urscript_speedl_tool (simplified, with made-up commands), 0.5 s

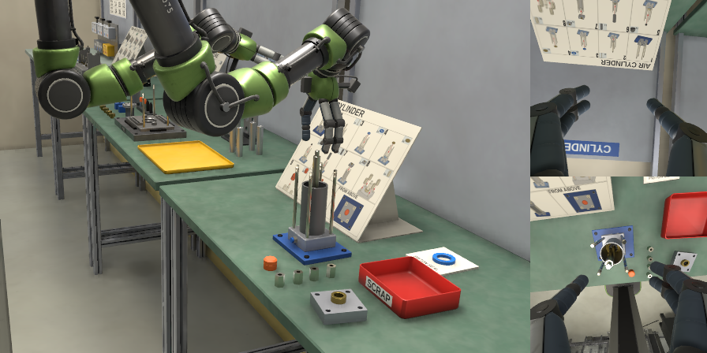R 124 313 1274, 0 100 -1, 42 0 -91, 86, tips 0 -52 146, 12 51 147, -12 51 147. L 42 196 1552, 83 40 40, -43 -1 90, 80, tips 0 49 146, 12 -48 147, -12 -48 147. Base. Camera 569, 1 30 95, 100 -4 0

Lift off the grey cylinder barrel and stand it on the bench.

right: speedl(in_tool([0.008, -0.015, 0.138, 0.00, 0.00, -0.01]), a=5)
right: rq_move(81)
right: set_thumb([0.000, 0.000, 0.000])
right: set_index([0.000, 0.000, 0.000])
right: set_middle([0.000, 0.000, 0.000])
left: speedl(in_tool([0.000, 0.000, -0.001, 0.00, 0.00, 0.00]), a=5)
left: rq_move(93)
left: set_thumb([0.000, 0.000, 0.000])
left: set_index([0.000, 0.000, 0.000])
left: set_middle([0.000, 0.000, 0.000])
set_base([0.000, 0.000, 0.000])
